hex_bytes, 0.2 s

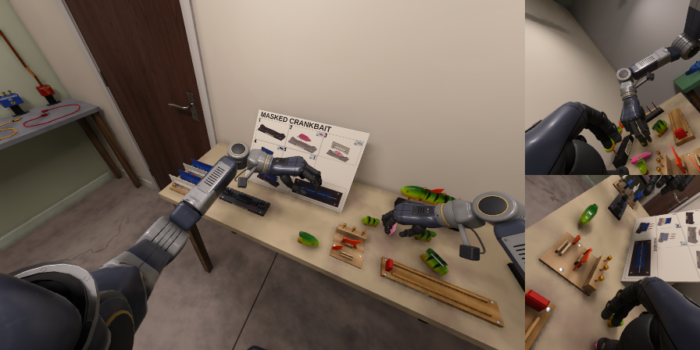R 411 540 335, 10 98 16, -85 0 53, 21, tips 15 29 125, 25 66 127, 7 65 126, -10 40 63, -21 40 56. L 140 433 410, 67 72 -19, -69 69 19, 30, tips 15 -24 124, 24 -69 126, 6 -69 125, -10 -40 66, -22 -39 60. Base. Camera 614, 0 67 74, 100 0 0

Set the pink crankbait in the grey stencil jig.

6488027578008008007648007E67F37E38207E57F785F7F180181180B7FF7FF814800800800800800800B0E800800800800800800800800800800800800800800800800800800
